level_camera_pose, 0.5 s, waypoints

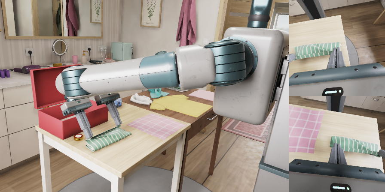R -99 479 1053, 46 81 -35, -60 -1 -80, 2. L -213 478 900, 46 82 -35, -60 0 -80, 2. Base. Camera 534, 2 30 95, 100 -7 0
R475620513546581465440499420002 L447620475546582465440500420002 B500500500

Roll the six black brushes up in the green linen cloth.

R474623514546582465440500420000 L446623476546582465440500420000
